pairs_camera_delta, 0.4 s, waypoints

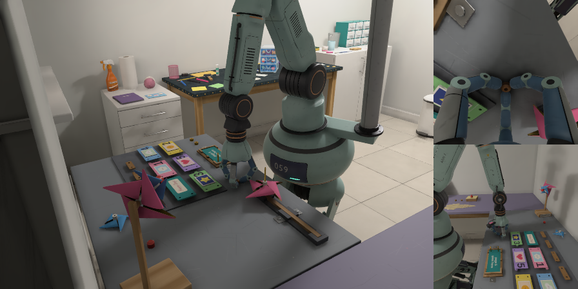R 62 120 995, 4 91 40, 71 26 -65, 18, tips 0 -16 132, 15 8 133, -15 9 133. Base. Camera 1301, -4 -91 -41

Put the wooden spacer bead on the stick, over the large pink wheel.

grip=-18 thumb thumb_x=+0 thumb_y=+4 thumb_z=+0 index index_x=-6 index_y=-3 index_z=+0 middle middle_x=+5 middle_y=-2 middle_z=+0 | base forward=+0 left=+0 turn_left=+0.0
